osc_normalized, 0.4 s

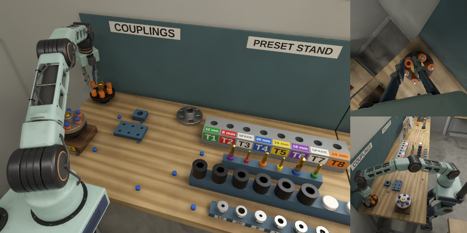R 678 299 114, 6 13 -99, 88 -48 0, 25. Base. Camera -225 -414 797, 72 21 -66, 28 -96 -1

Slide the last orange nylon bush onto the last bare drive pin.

[0.001, 0.001, -0.055, 0.000, 0.000, 0.000, 0.77, 0.000, 0.000, 0.000]
